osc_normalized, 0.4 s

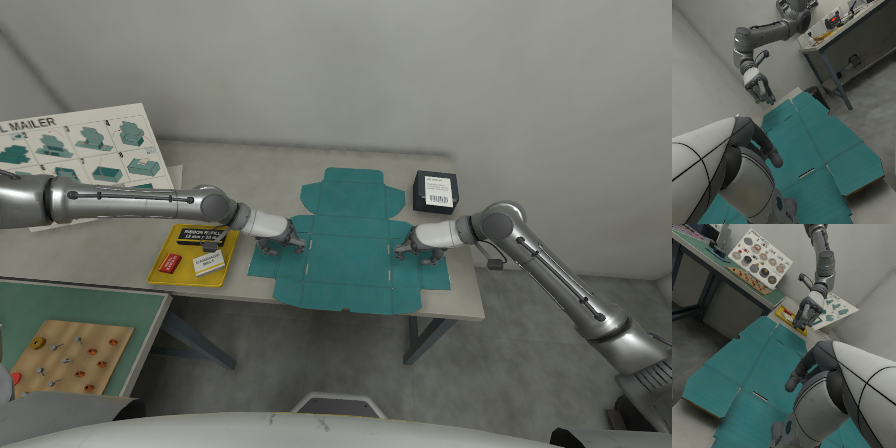R 500 -168 62, 1 20 -98, 8 98 20, 24, tips 15 23 122, 17 80 124, 7 47 80, -11 43 71. L 504 154 63, 0 -20 -98, -5 98 -20, 24, tips 15 -23 122, 17 -80 124, 7 -47 80, -11 -44 71. Base. Head 3 53. Camera 129 4 709, 59 3 -80, 6 -100 0

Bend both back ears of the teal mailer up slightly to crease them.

[0.577, -0.047, -0.128, -0.078, 0.007, 0.003, 0.49, -0.001, -0.007, -0.005, 0.000, 0.000, 0.000, 0.000, 0.000, 0.000, 0.000, 0.000, 0.000, 0.577, 0.028, -0.131, 0.077, 0.000, -0.003, 0.51, 0.000, 0.000, 0.000, 0.000, 0.000, 0.000, 0.000, 0.000, 0.000, 0.000, 0.000, 0.000, 0.000, 0.000, 0.000, 0.000, 0.000]
